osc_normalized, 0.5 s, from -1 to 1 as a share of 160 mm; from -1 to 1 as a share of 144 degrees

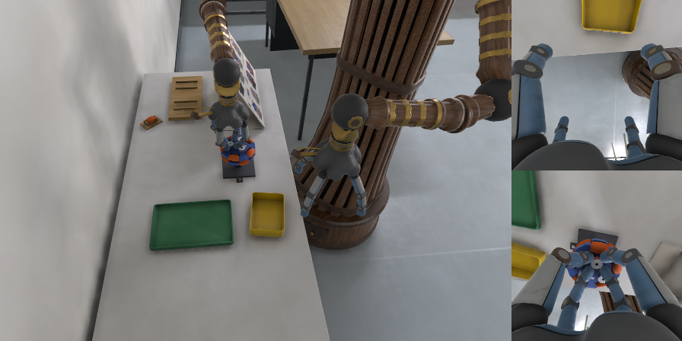R 658 -131 127, 0 0 -100, -96 -27 0, 24, tips 0 -22 179, 22 0 179, 0 22 178, -21 0 178. L 642 265 197, 0 0 -100, 0 -100 0, 195, tips 0 110 179, 110 0 179, 0 -110 179, -110 0 179. Base. Camera 1257 544 991, -49 -45 -75, -69 72 2

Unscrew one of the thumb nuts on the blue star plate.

[0.001, -0.004, 0.033, -0.001, -0.001, -0.379, 0.74, 0.000, -0.007, 0.000, 0.007, 0.000, 0.000, 0.000, 0.000, 0.000, -0.006, 0.000, 0.006, 0.000, 0.000, 0.000, 0.000, 0.000, 0.000, -1.00, 0.000, 0.000, 0.000, 0.000, 0.000, 0.000, 0.000, 0.000, 0.000, 0.000, 0.000, 0.000, 0.000, 0.000, 0.000]
